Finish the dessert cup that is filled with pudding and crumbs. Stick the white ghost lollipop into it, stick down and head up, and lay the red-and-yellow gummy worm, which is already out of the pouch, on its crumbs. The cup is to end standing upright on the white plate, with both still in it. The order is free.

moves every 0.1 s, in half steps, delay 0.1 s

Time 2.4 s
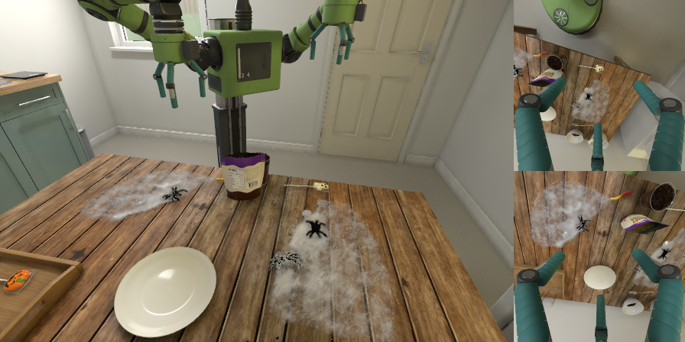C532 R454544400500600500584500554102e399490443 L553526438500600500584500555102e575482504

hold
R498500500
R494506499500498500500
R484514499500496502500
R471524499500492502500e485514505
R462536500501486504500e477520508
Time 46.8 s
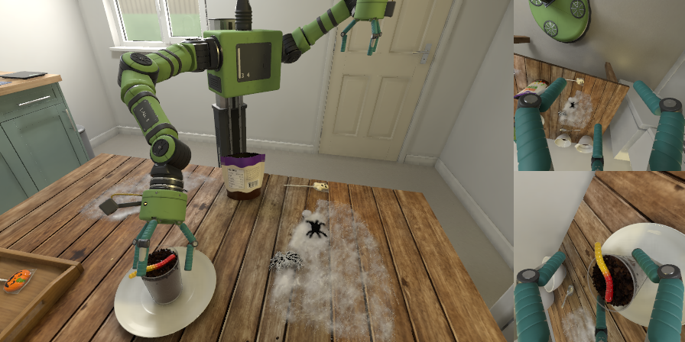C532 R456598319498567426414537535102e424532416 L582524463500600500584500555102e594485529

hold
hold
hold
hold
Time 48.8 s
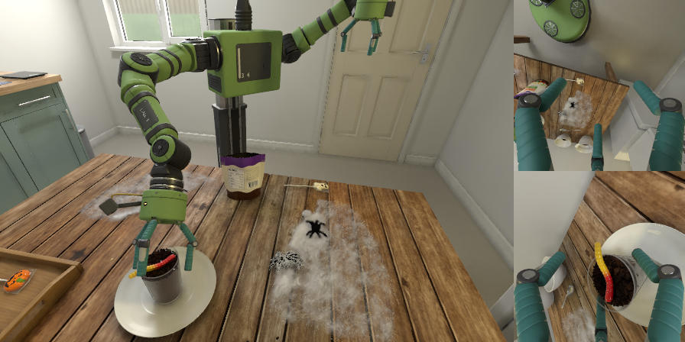C532 R456598319498567426414537535102e424532416 L582524463500600500584500555102e594485529

hold
hold
hold
hold
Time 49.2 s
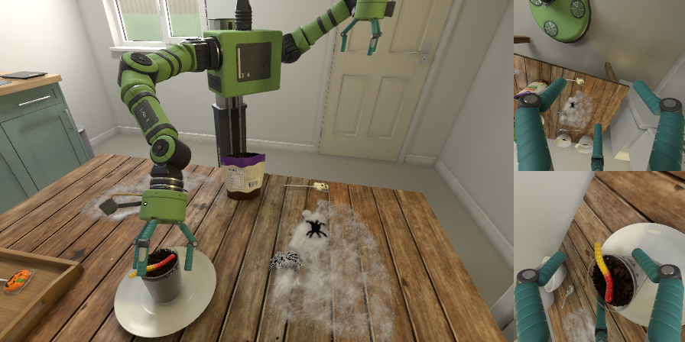C532 R456598319498567426414537535102e424532416 L582524463500600500584500555102e594485529

hold
hold
hold
hold
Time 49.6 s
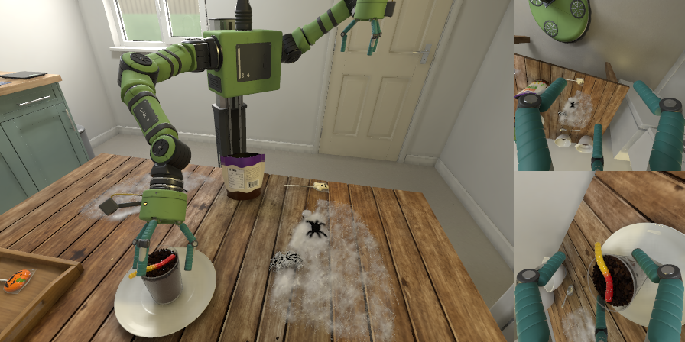C532 R456598319498567426414537535102e424532416 L582524463500600500584500555102e594485529

hold
hold
hold
hold
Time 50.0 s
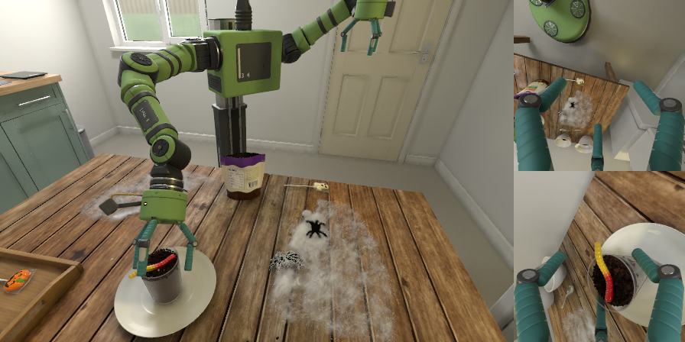C532 R456598319498567426414537535102e424532416 L582524463500600500584500555102e594485529

hold
hold
hold
hold
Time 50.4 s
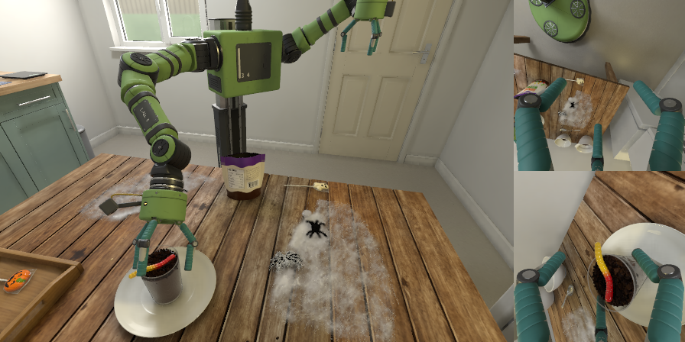C532 R456598319498567426414537535102e424532416 L582524463500600500584500555102e594485529

hold
hold
hold
R499494504
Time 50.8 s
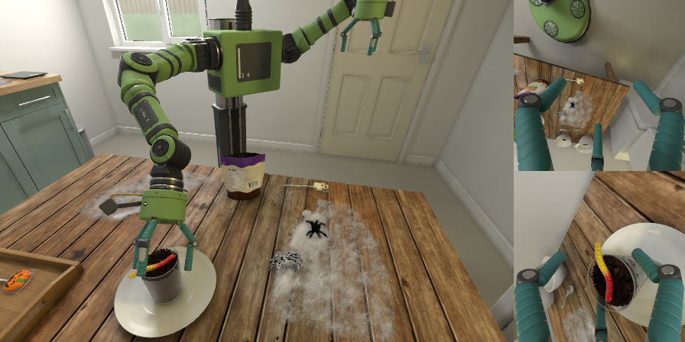C532 R456598319498567426414537535102e424532416 L582524463500600500584500555102e594485529

R499488508
R501476516
R502464522
R503450530
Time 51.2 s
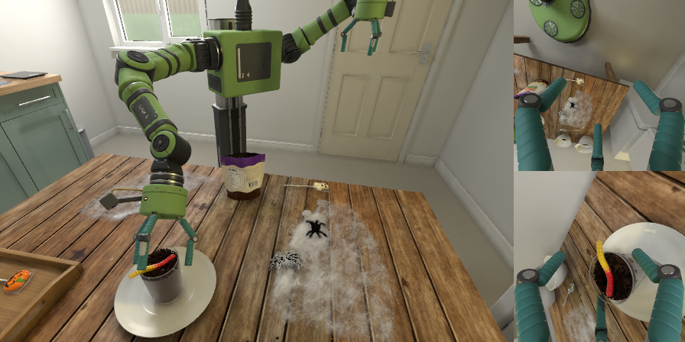C532 R456596321498567426414537535102e422531417 L582524463500600500584500555102e594485529

R508440535502498502500
R521444543505492503500
R537458551507484507500
R559482559512476510500
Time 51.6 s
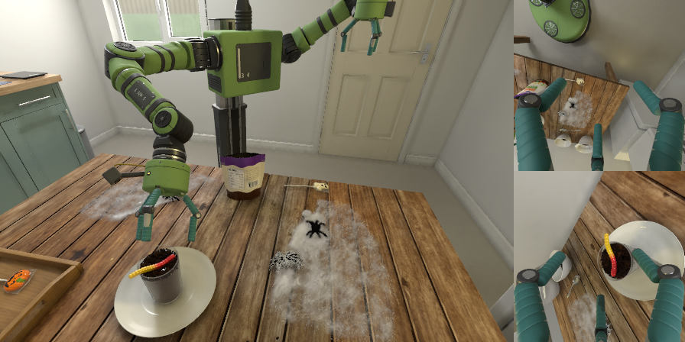C532 R458586328500568427413535533102e415526419 L582524463500600500584500555102e594485529

R574502569514470514500e504484499
R586516575517466515500e513484496
R589522580517462515496e521482492
R591526582519462515500e529490489
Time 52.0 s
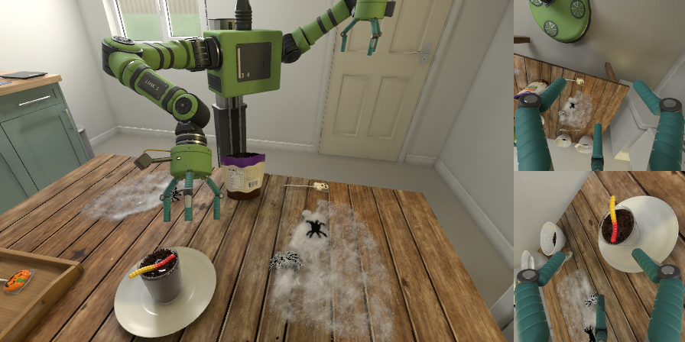C532 R471586340507574433405526519102e415523420 L582524463500600500584500555102e594485529

R589526582519462517494e535490488
R591526580517462517500e544494484
R589526580517462517500e546490486
R589526580517462515500e552492485
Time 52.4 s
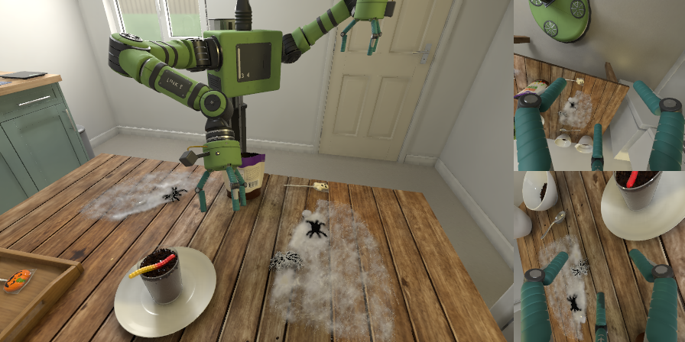C532 R487590355513582444401514498096e420521418 L582524463500600500584500555102e594486529

R589526582519462515496e559492486
R589524582519462515500
R589524582519462515497
R589524580517462515500
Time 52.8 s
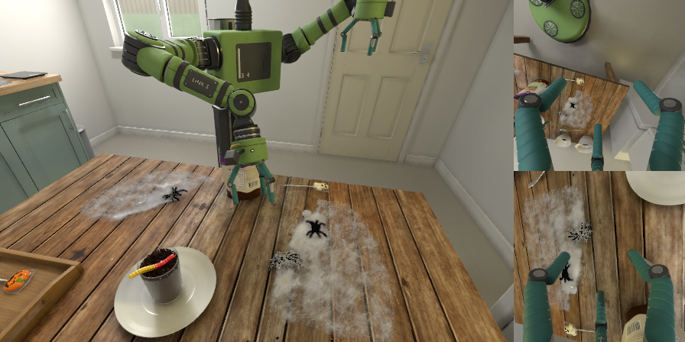C532 R502594368516588456403507478092e431520415 L582524463500600500584500555102e594485529

R589524580517462515500
R589524582517462515500
R589524582517462515496e591504501
R589524582517464515500
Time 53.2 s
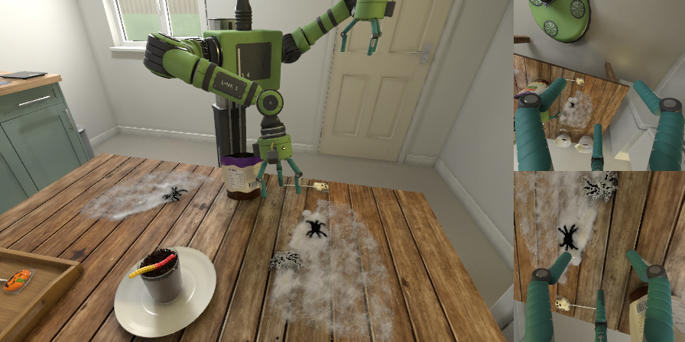C532 R520599385516594471412500453086e444520414 L582524463500600500584500555102e594485529

R587524581517464517500
R587524583517462515500
R587524581517462515495
R587524581517462515500
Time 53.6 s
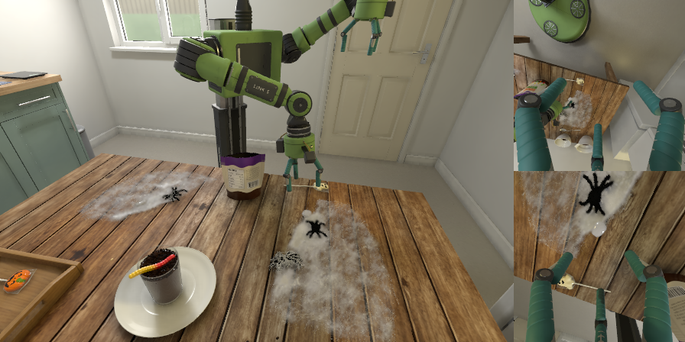C532 R535604399511598484425498434082e462523415 L582524463500600500584500555102e594485529

R586522579517464515500e602532540
R577522574516466513500e599528544
R567518564514470512494
R548514547510478509500
